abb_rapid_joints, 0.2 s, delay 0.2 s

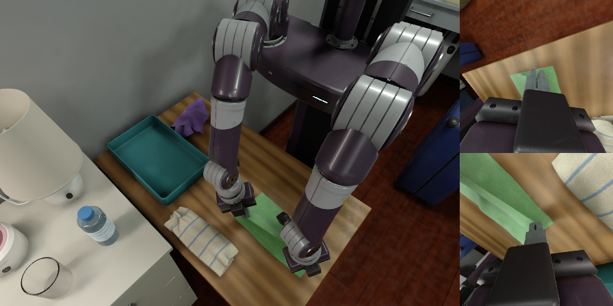R joints -27 80 -10 86 28 33 -48, 435 64 43, -18 19 -96, 74 -61 -26, 2. L joints 7 65 12 86 -25 29 75, 431 280 40, -20 18 -96, 83 -50 -27, 6. Torso joints 814. Base. Camera 706 275 790, -43 -42 -80, -68 73 -2
T_ROB_R: MoveAbsJ [-26.9,79.6,-10.4,85.7,27.9,32.7,-48.1], vmax, fine, tool0;
T_ROB_R: g_MoveTo 1.8;
T_ROB_L: MoveAbsJ [6.9,64.8,12.4,86.3,-24.9,29.1,74.9], vmax, fine, tool0;
T_ROB_L: g_MoveTo 5.7;
Set_torso [814.4];
Set_base [0.0,0.0,0.0];

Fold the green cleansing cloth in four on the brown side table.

T_ROB_R: MoveAbsJ [-26.3,83.8,-11.2,79.7,24.9,36.7,-42.1], vmax, fine, tool0;
T_ROB_R: g_MoveTo 1.7;
T_ROB_L: MoveAbsJ [7.0,68.7,10.6,82.2,-22.0,31.9,69.1], vmax, fine, tool0;
T_ROB_L: g_MoveTo 3.1;
Set_base [0.2,0.1,0.0];
